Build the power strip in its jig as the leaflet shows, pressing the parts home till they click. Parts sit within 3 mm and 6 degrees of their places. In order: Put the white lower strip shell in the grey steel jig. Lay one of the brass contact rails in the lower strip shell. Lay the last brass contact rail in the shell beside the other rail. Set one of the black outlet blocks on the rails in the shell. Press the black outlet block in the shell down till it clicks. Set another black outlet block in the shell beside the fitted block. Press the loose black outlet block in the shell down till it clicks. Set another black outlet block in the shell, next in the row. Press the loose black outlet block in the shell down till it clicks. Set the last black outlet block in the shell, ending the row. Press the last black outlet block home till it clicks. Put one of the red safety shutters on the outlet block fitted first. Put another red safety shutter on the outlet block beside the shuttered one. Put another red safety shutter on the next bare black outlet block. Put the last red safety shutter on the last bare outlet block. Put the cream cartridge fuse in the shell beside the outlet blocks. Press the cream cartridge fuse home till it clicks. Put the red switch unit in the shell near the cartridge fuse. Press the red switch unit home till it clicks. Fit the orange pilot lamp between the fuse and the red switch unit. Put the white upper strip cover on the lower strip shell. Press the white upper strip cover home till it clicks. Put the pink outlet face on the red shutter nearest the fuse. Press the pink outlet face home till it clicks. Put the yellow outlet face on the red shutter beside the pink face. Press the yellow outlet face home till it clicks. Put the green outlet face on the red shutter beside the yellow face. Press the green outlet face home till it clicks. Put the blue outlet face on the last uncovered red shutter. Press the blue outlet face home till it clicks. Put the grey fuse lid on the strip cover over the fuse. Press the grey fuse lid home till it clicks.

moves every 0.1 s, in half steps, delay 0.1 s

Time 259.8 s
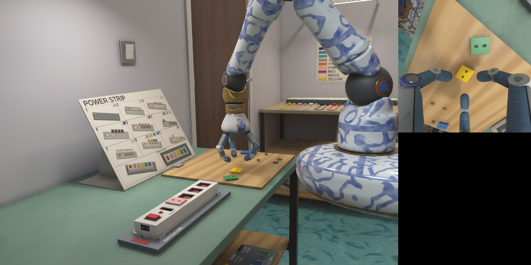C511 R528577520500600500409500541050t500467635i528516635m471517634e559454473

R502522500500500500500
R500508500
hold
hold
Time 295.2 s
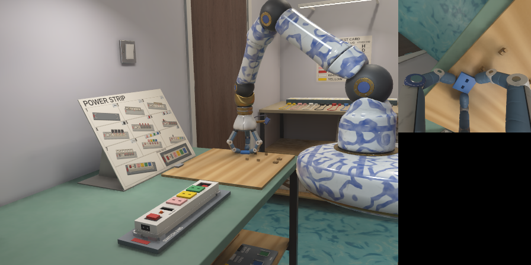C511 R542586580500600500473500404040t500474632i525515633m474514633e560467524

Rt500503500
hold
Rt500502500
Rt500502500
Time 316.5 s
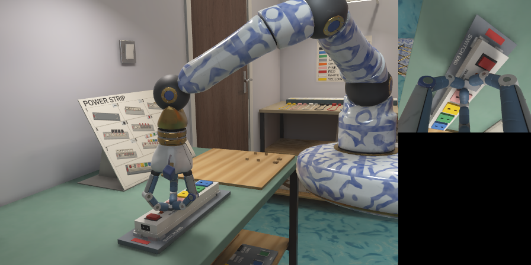C511 R484578429494600505413492549013t500491631i516508632m484508632e561480426

Rt500498501i502501500m498501500
Rt500496500i502502500m497502500
Rt500492500i502502500
Rt500493500i500501500m500501500
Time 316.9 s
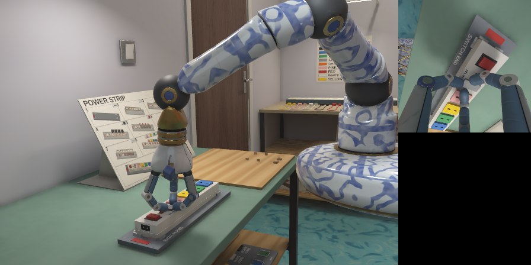C511 R484578429494600505413492549017t500489632i517509632m483509632e561480426

Ri499500500m501500500
R500498500498500498500
R500496500496500496500t500499500
R500494502492498494500m501500500
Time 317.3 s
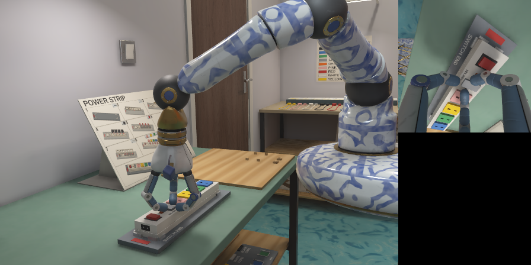C511 R484578429494600505413493549023t500482632i517510632m483510632e560480426

R500492502493498492500
R496494504494498494500t500504500i496498500m504498500
R490498505
R487500509t500504500i496498500m504497500e490510503
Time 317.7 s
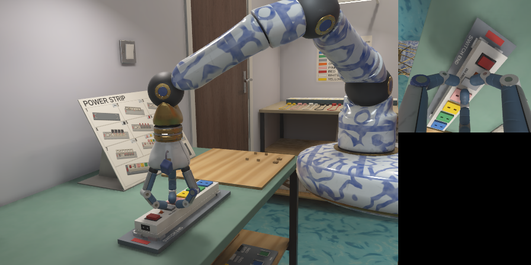C511 R484576429499600500412499548021t500482632i516509632m484509633e558479429

R485500509t500504500i496498500m504498500e490512501
R490502507t500501499i498499498m503498498
R496508504t500500501i499499500m502499500
R500512500t500500499i499499499m501499499
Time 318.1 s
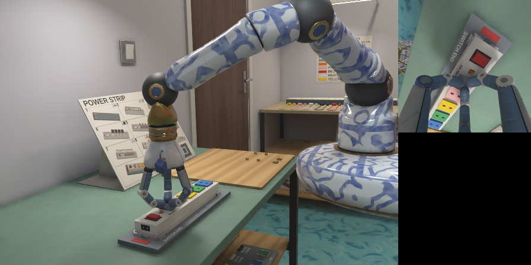C511 R481577431500600500412500548010t500487632i512507632m489507632e556481430

R500514498t500502499i496498498m504498498
R500520498t500503498i495497497m504497497
R500524500i496498498
R500522500t500501501i498499500
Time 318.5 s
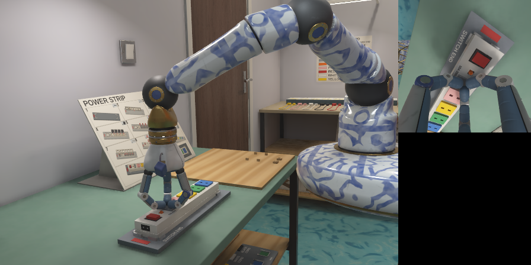C511 R481578431499600499412500548005t500489629i509505629m491505629e555482430

R500520500m501500501
R500514500
R500502500
R500492500
R500484500m502500501
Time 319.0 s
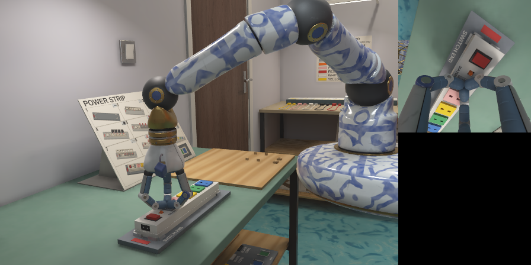C511 R481578431499600499412500548002t500490629i508504629m492504629e555482430

R502476498t500499501i500501500m500501500
R502470498t500494502i506504502m494504502
R500470500t500488502i511507503m488507503
R500472500502500498500t500487502i513507503m487507503
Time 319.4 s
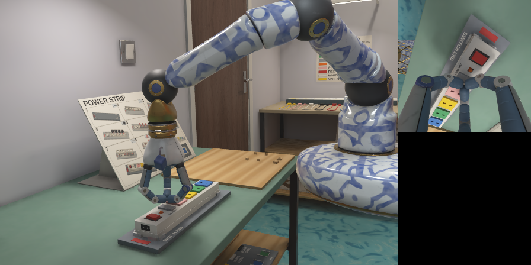C511 R481574430499600499412500547005t500488631i509505630m492505630e556480430

R500482500i509505501
hold
Rt500499500
hold
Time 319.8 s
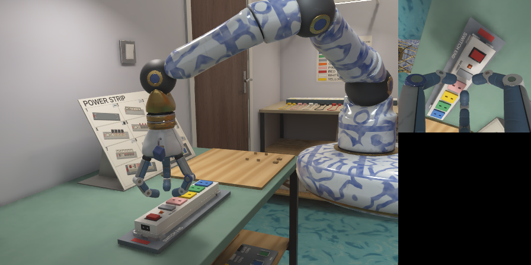C511 R481570430500600500412500547032t500475633i521512632m479512633e557479431

hold
R500488502t500496500i504502500m496503500
R502472502t500491502i509505503m491505503
R510452505t500489507i513507510m487508509e518476501
R520440507t500485513i512507512m485509513e528466502
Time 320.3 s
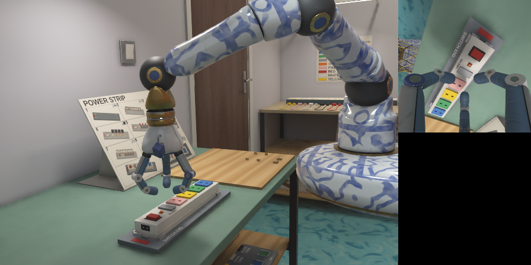C511 R481568431500600500412500547041t500471633i525514633m475514634e557477431

R539436512i510506510e542450507
R553438519e552442509
R563446526e557440512
R567456526e559444514
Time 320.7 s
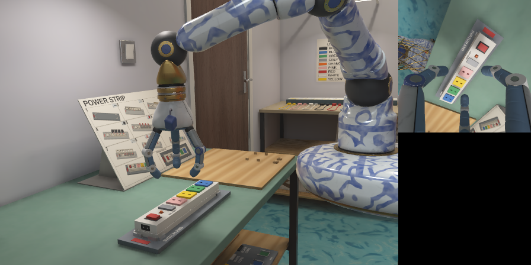C511 R488555433500600500412500547073t500457647i539522646m460523646e566467432

R561466524t500498500
R551472519
R537480514
R525488510500500498500
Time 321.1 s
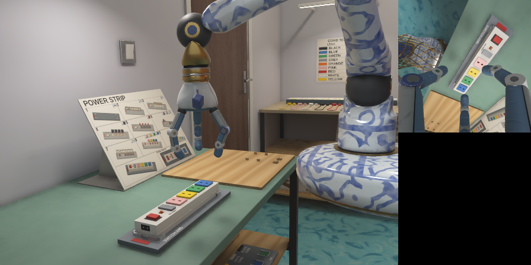C511 R501547438499600500412500547075t500455647i539523647m460523647e578456436

R512494505
hold
hold
hold
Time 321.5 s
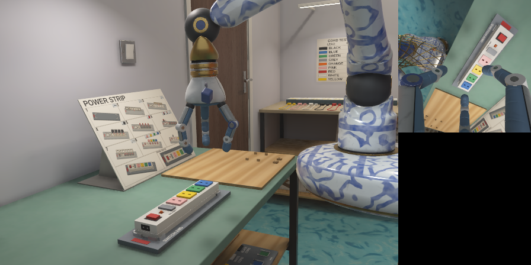C511 R504545440500600500412500547075t500455647i539523647m460523647e580454437

hold
hold
hold
hold
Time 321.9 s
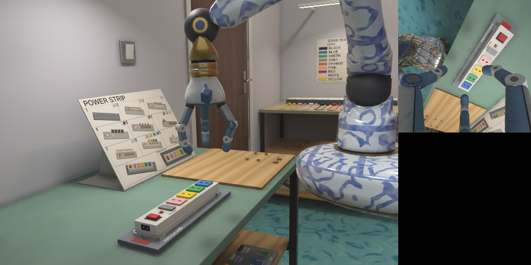C511 R504545440500600500412500547075t500455647i539523647m460523647e580454437

hold
hold
hold
hold
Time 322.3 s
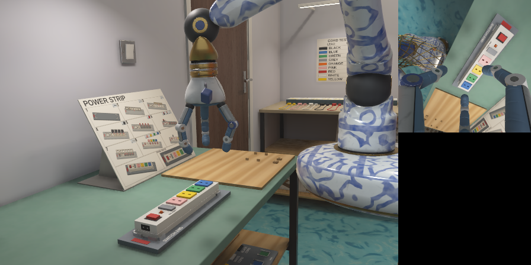C511 R504545440500600500412500547075t500455647i539523647m460523647e580454437

done
